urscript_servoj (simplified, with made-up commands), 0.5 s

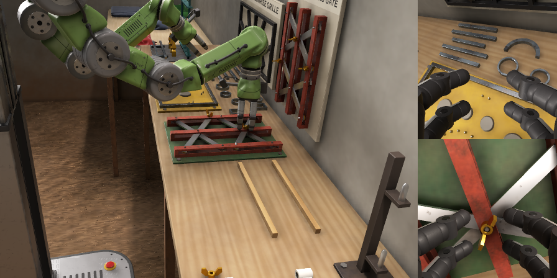R joints -18 30 16 61 128 138 78, 588 -29 904, 0 0 -100, 37 93 0, 32, tips 18 -24 146, 18 24 147, -18 23 147, -18 -24 147. L joints 10 -28 55 99 131 96 -122, 532 362 1040, 62 45 -64, 32 -89 -31, 36, tips 18 26 147, 18 -26 147, -18 -26 147, -18 26 146. Torso joints 747. Base. Camera 131 -1098 1447, 27 84 -46, 96 -28 5
right: servoj([-0.3209, 0.5277, 0.2853, 1.0672, 2.2298, 2.4039, 1.3601])
right: rq_move(190)
right: set_thumb([0.018, -0.024, 0.146])
right: set_index([0.018, 0.024, 0.147])
right: set_middle([-0.018, 0.023, 0.147])
right: set_ring([-0.018, -0.024, 0.147])
left: servoj([0.1719, -0.4820, 0.9568, 1.7320, 2.2871, 1.6742, -2.1296])
left: rq_move(182)
left: set_thumb([0.018, 0.026, 0.147])
left: set_index([0.018, -0.026, 0.147])
left: set_middle([-0.018, -0.026, 0.147])
left: set_ring([-0.018, 0.026, 0.146])
set_torso([0.747])
set_base([0.000, 0.000, 0.0000])

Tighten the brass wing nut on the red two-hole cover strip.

right: servoj([-0.3212, 0.5484, 0.2439, 1.0930, 2.2210, 2.4162, 1.7050])
right: set_thumb([0.018, -0.024, 0.147])
right: set_index([0.018, 0.023, 0.147])
left: set_ring([-0.018, 0.026, 0.147])
set_base([0.000, 0.000, 0.0001])
